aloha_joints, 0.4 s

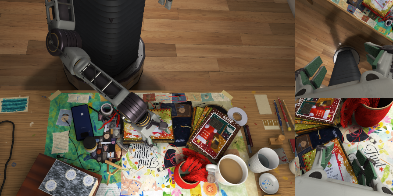R joints 45 34 -16 63 53 -78 -5, 768 -436 51, 44 25 -86, 8 -97 -24, 66. L joints 114 10 -90 83 -67 96 -105, 500 -91 344, 0 0 -100, 0 -100 0, 112. Torso joints 251. Camera 890 -808 1028, -24 42 -88, 75 66 11
[1.994, 0.174, -1.575, 1.456, -1.166, 1.684, -1.837, 1.00, 0.778, 0.601, -0.274, 1.094, 0.924, -1.358, -0.081, 0.59, 0.251]

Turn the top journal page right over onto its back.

[1.994, 0.174, -1.575, 1.456, -1.166, 1.684, -1.837, 1.00, 0.782, 0.622, -0.263, 1.190, 0.928, -1.432, -0.016, 0.59, 0.251]
